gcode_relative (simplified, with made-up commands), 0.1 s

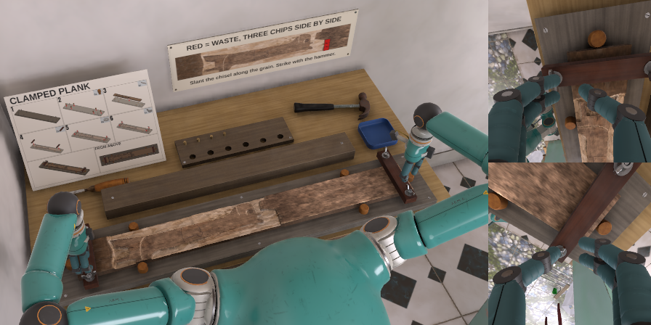R 343 -464 97, -1 -1 -100, 60 -80 0, 22, tips 0 -20 145, 12 19 147, -12 19 147. L 340 467 92, -1 1 -100, 98 -19 -1, 22, tips 0 20 146, 12 -19 147, -12 -19 146. Base. Camera -489 307 1376, 61 -20 -77, -30 -95 0

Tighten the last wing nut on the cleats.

T1 G91 G1 X5.6 Y-0.2 Z0.1 A-0.1 B0.2 C8.3 S22.2
T2 G91 G1 X9.1 Y0.0 Z0.1 A0.0 B0.0 C-0.9 S22.0
